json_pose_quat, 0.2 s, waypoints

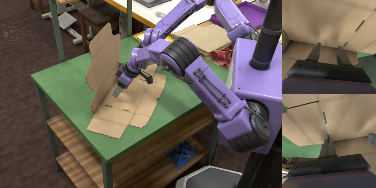R 549 -215 51, 44 -2 -90, 6 100 0, 2. L 567 -55 50, 46 -3 -89, 5 100 -1, 53. Base. Camera 226 894 884, 18 -74 -65, -96 -26 3
{"right": {"position": [0.549, -0.215, 0.051], "rotation": [0.224, 0.027, 0.974, -0.006], "gripper": 0.002}, "left": {"position": [0.567, -0.055, 0.050], "rotation": [0.239, 0.022, 0.971, -0.008], "gripper": 0.053}, "base": [0.000, 0.000, 0.000]}

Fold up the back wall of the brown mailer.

{"right": {"position": [0.549, -0.217, 0.038], "rotation": [0.230, 0.023, 0.973, -0.004], "gripper": 0.000}, "left": {"position": [0.511, -0.055, 0.059], "rotation": [0.224, 0.022, 0.974, -0.008], "gripper": 0.013}}
